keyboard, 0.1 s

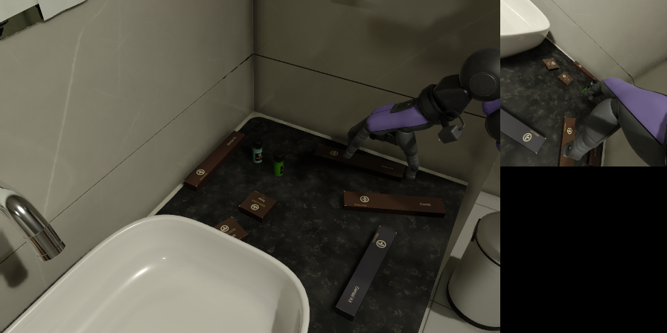R 224 533 596, -1 100 0, -86 -1 51, 93, tips 15 -10 122, 24 103 119, 6 105 123, -9 32 79, -19 32 71. Camera 703, -1 67 74, 100 1 0

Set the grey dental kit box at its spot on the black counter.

> a7 f4 s9 q1 j1
